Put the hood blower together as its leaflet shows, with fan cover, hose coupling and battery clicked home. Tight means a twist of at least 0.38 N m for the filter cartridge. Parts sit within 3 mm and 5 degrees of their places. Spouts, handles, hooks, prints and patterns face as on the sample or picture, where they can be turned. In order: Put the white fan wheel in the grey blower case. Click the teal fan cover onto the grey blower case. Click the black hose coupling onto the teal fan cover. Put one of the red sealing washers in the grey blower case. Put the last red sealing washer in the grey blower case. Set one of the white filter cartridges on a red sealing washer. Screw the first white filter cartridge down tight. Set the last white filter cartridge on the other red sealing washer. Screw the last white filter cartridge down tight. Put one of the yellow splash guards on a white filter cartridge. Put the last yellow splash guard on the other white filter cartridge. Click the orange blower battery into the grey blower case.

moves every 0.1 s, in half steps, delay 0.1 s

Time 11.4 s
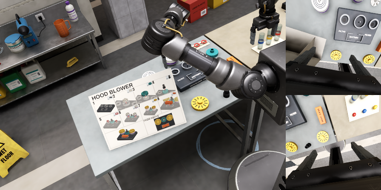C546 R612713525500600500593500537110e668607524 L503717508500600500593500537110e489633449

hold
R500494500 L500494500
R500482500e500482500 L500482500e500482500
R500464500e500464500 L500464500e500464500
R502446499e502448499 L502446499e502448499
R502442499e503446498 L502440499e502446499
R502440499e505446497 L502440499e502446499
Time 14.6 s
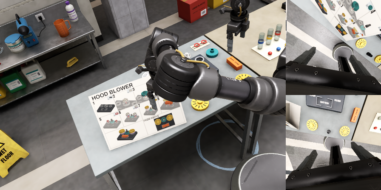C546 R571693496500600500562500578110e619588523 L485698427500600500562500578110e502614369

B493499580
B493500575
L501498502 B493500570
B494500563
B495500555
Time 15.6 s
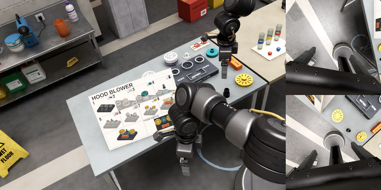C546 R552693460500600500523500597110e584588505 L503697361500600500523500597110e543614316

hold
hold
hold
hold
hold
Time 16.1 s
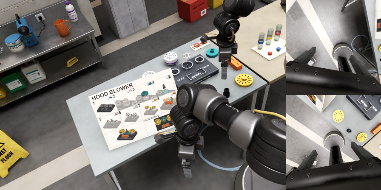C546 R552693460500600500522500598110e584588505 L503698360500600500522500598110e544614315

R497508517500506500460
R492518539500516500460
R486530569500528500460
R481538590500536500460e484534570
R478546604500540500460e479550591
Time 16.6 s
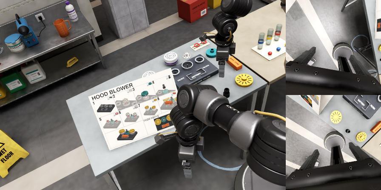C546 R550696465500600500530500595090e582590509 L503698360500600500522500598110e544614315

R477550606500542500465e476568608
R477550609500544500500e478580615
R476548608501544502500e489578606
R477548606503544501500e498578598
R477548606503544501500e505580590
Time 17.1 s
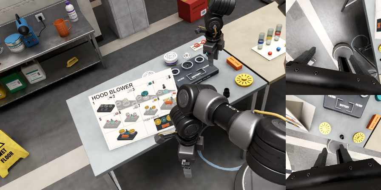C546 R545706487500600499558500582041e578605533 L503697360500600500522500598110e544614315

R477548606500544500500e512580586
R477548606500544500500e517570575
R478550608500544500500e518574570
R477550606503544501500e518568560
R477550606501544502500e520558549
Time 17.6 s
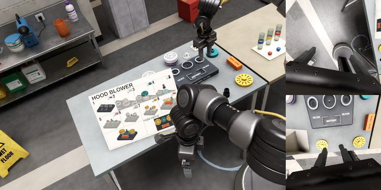C546 R539718515500600499584500554041e580622552 L503697360500600500522500598110e544614315

R477548606501544502500
R477548606501544502500e517552537
R477546606501544502500e513560534
R476548608500544500500
R476548608500544500500
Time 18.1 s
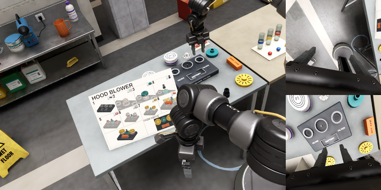C546 R534730539500600500598500521041e585636563 L503697360500600500522500598110e544614315

R476550608502544499500
R476550605503544501500
R475550603501542502500
R475550603501542502500
R476554605501544502500
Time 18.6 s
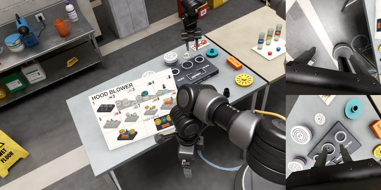C546 R528741564501600500599499485041e584647565 L503698360500600500522500598110e544614315

R476558600501544502500
R478560589501540502500
R479560574501536502500
R484554549501528502500
R491544526501518502500
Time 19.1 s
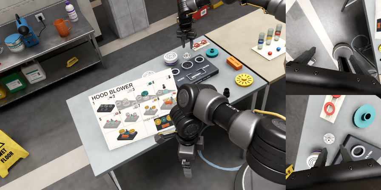C546 R523755587501600499588499453041e575661561 L503698360500600500522500598110e544614315

R494528509501508502500
hold
hold
R499500498500500500500
R499500498
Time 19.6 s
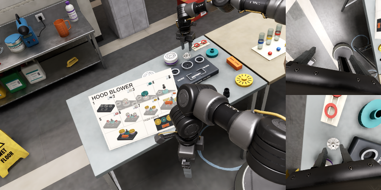C546 R522761590500600500584500446041e572669557 L503697360500600500522500598110e544614315

hold
hold
hold
R498510497
R497522495
R495538496
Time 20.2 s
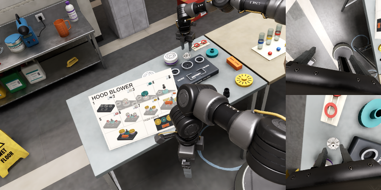C546 R522761590500600500584500446041e571669557 L503697360500600500522500598110e544614315

R496542498
R497538499
R499528498
R501516502
hold
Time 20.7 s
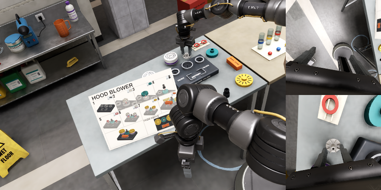C546 R521770589500600500584500446041e569676554 L503698360500600500522500598110e544614315

hold
R500500500500500500460
hold
hold
hold
hold
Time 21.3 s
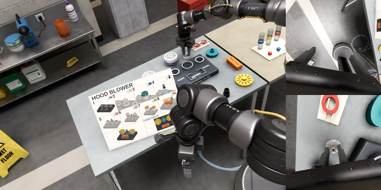C546 R521771589500600500584500446019e569677553 L503698360500600500522500598110e544614315

hold
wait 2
R501480497500498500500
R500456493500494500500
R498428475500488500500
R496414450500480500500
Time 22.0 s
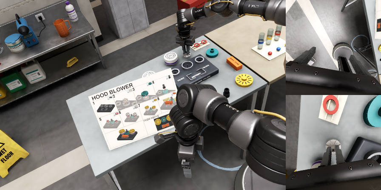C546 R521766589500600500585500448014e570674555 L503698360500600500522500598110e544614315

R494416422500476500500
R492426402500474500500
R492444387499476498500
R490460384499476498500
R490480384499476498500
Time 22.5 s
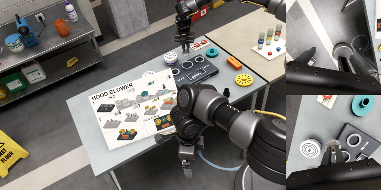C546 R519749569500600500593500464014e576656561 L503697360500600500522500598110e544614315

R492498397500478500500
R494514430500484500500
R497522466500490500500
R499522491
R500516500
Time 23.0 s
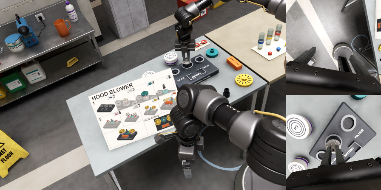C546 R518750551500600501597500478014e573653558 L503698360500600500522500598110e544614315

R501510502
R500506500
hold
hold
hold
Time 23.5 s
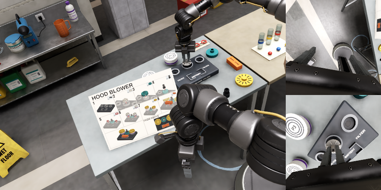C546 R518752551500600501598500478014e573655558 L503698360500600500522500598110e544614315

R502510503
R505518504498500501500
R505520504
R502516503
R500510500
R500506500
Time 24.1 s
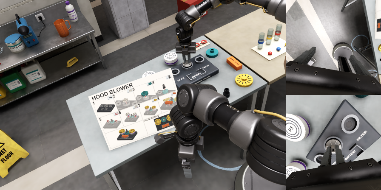C546 R518755552500600500598500478014e573657558 L503698360500600500522500598110e544614315

R501502497
R501502497
R502500499
R503502501
R501502502
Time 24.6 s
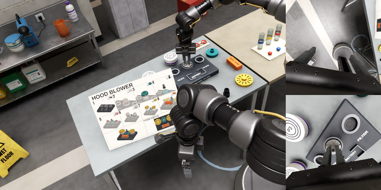C546 R518756552499600500598501478014e573658558 L503697360500600500522500598110e544614315

R499502503
R498502501
R499504498
R500512500
R500520500
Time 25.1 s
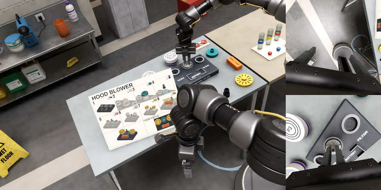C546 R518756552500600500598500478014e573658558 L503697360500600500522500598110e544614315

R501520502
hold
hold
hold
R501516502
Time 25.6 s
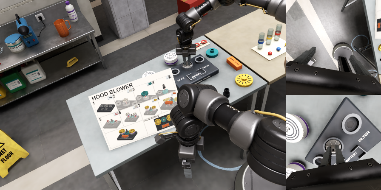C546 R518758552499600500598501478014e573659558 L504698360500600500522500598110e544614315

R501526502
R500534500
R500534500
R501530502
R501526502
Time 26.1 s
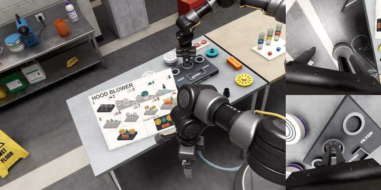C546 R518762552499600500597501478014e572661557 L504697360500600500522500598110e544614315

hold
hold
hold
R501518502
R501510502
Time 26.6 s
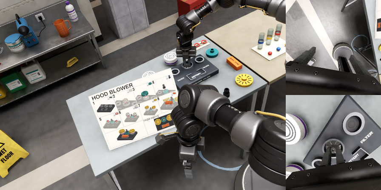C546 R518762552499600500597501477014e572662557 L504697359500600500522500597110e544614315

R501504502
R501502502499498498511
hold
hold
hold
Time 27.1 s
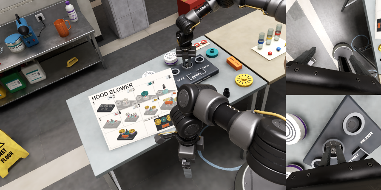C546 R518762552500600500598500478025e572661557 L503698360500600500522500598110e544614315

hold
hold
R502480499500502500500
R507460503500504500523
R528444520500512500500
R555446543500522500500
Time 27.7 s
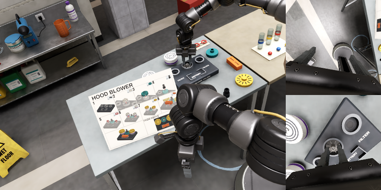C546 R519757553500600500597500477033e573659558 L503698360500600500522500598110e544614315

R580458562500530500500
R593474571500532500500
R599488573499532498500e594490558
R599496573499530498500e594492551
R598502574500530500500e599500547
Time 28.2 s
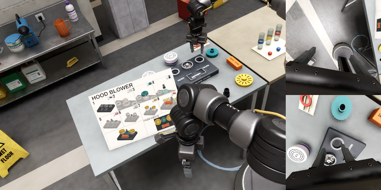C546 R538750567500600500589500455048e591654571 L503697360500600500522500597110e544614315

R595508571500530500500e598514543
R589518566500530500500e588528535
R578528559500528500500e575530527
R554536541502520499500e546530515
R530534523502514499500
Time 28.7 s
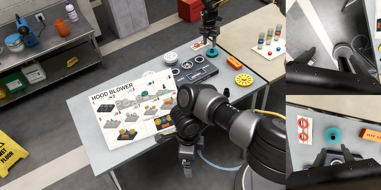C546 R558754583499600500576500435048e612657581 L504697360500600500522500598110e544614315

R509524506
hold
hold
hold
hold
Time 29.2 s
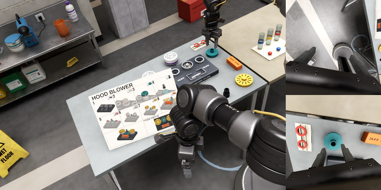C546 R560758584500600500573500432048e614660581 L503698360500600500522500598110e544614315

R501514502
R501528502
R502544503
R501548502
R501544502
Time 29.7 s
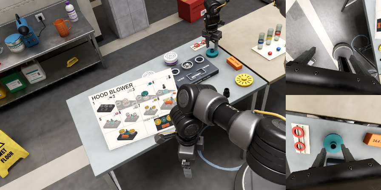C546 R561763585500600500573500432048e613662581 L503698360500600500522500598110e544614315

R502534499
R500520500
hold
hold
R500500500498500501460
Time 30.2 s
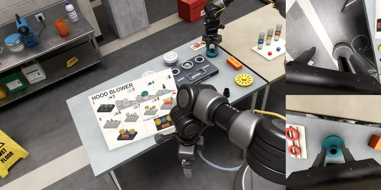C546 R561769585500600500573500432048e612666581 L503697360500600500522500598110e544614315

R500500500500500500460
R500500500500500500460
R502500499500500500470
hold
hold
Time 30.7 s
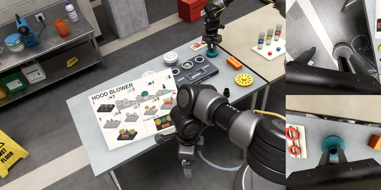C546 R561769585500600500573500432024e612666581 L503698360500600500522500598110e544614315

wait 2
R500482500500496500500
R496462498500492500500
R486432490500484500500
R475416481500476500500
R455410465500468500500
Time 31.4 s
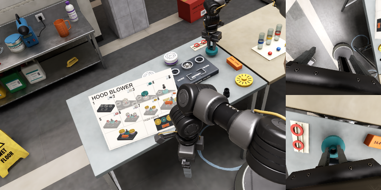C546 R560761584500600500578500437024e613663581 L503697360500600500522500598110e544614315

R436424451500466500500e449452481
R420442441499464498500e426460472
R411458434499464498500e413466464
R409474431499464498500
R407484429500466500500
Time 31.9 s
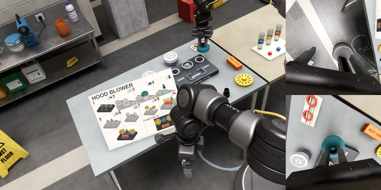C546 R543746572500600499592500461024e601654576 L503698360500600500522500598110e544614315

R407492429501466502500
R409498428501466502500
R417512437500468500500
R428522447500472500500
R455528465500480500500
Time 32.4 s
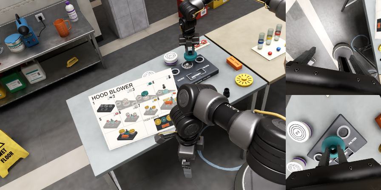C546 R523746556500600500599500487024e580652564 L503698360500600500522500598110e544614315

R479524483501488502500
R496518498498494501500
R501512502
R501508502
R500506500
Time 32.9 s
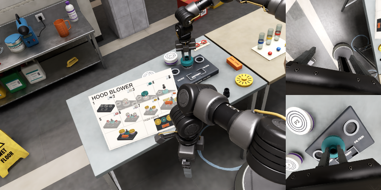C546 R519751553500600499600500495024e574655559 L504697360500600500522500597110e544614315

hold
R502502499
hold
hold
R500500500
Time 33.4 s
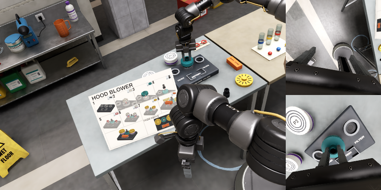C546 R519751553500600499600500495024e574656559 L503698360500600500522500598110e544614315

hold
hold
hold
R499508498
R498516497
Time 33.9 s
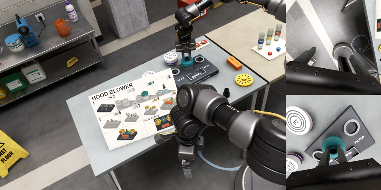C546 R519752553500600499600500495024e574656559 L503698360500600500522500598110e544614315

R498518497
R498514497503500501500
R499510498
R502508499
R502504499
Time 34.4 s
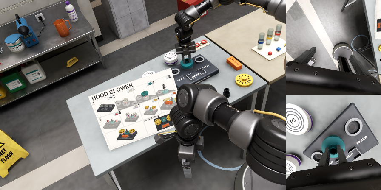C546 R518755552500600500600500495024e573658558 L503698360500600500522500598110e544614315

hold
R503504501
R502504503
R501504504
R498504504
R498504501
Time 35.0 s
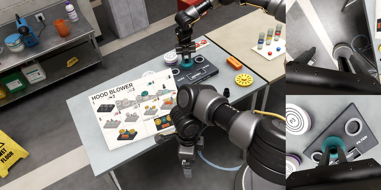C546 R518755552500600500600500495024e573658558 L503698360500600500522500598110e544614315

R501504497
R502508499
R500512500498500501500
R501512502
hold
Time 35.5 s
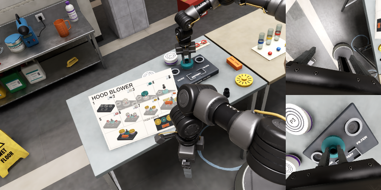C546 R518755552501600501600499495024e572658558 L503697360500600500522500598110e544614315

hold
hold
R501504502
R503496501
hold
R501498502
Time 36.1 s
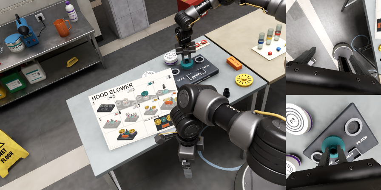C546 R518755552500600500600500495024e573658558 L503698360500600500522500598110e544614315

R500502500
hold
R501502497
R501502497
R502502499
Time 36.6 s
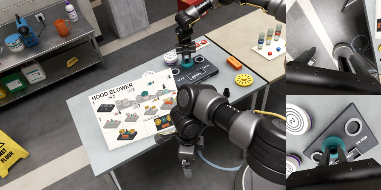C546 R518755552500600500600500495024e573658558 L503697360500600500522500598110e544614315

R502500503
R499500503
R497500502
R496500498
R499500496
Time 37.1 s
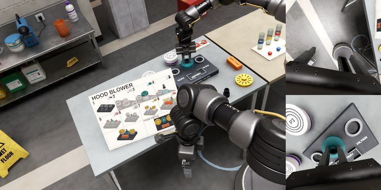C546 R518755552500600500600500495024e573658558 L503697360500600500522500598110e544614315

R501504497
R503508501
hold
hold
hold
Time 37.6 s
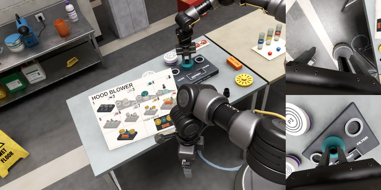C546 R519757552500600500600500495024e573659558 L503697360500600500522500598110e544614315

R500506500
R500510500
R500516500
R500522500
R500528500
R500532500
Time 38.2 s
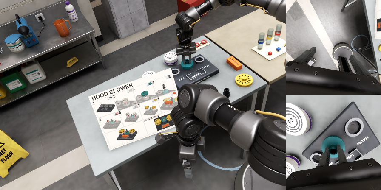C546 R518757552499600501600501495024e573659558 L504697359500600500522500597110e544614315

R500532500
hold
hold
R500520500
R500510500
R500502500
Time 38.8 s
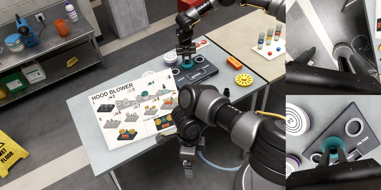C546 R518757552499600501600501495024e572660558 L504697359500600500522500597110e544614315

R500498500
R500496500
hold
hold
R500496500499500498517
hold
